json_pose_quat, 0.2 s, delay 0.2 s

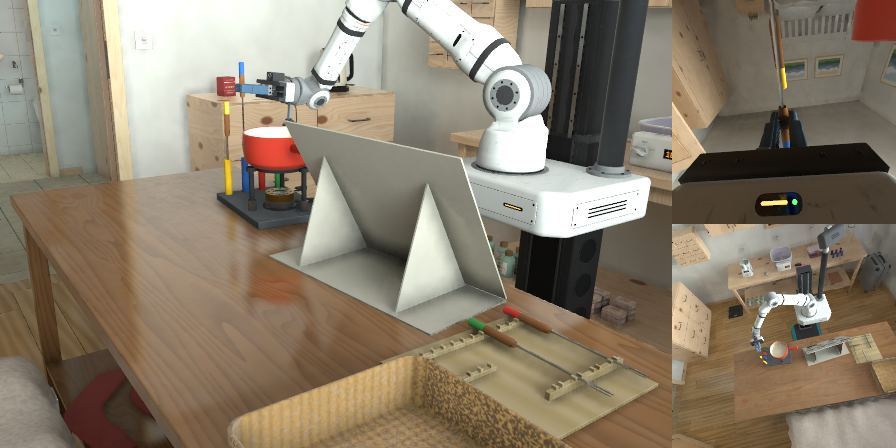R 445 -530 282, 99 9 11, -9 100 0, 12. Base. Camera 1126 914 449, -53 -79 -31, -83 55 1
{"arm": {"position": [0.445, -0.530, 0.282], "rotation": [0.743, -0.031, 0.667, 0.035], "gripper": 0.012}, "base": [0.000, 0.000, 0.000]}

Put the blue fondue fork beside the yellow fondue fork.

{"arm": {"position": [0.444, -0.530, 0.275], "gripper": 0.000}}
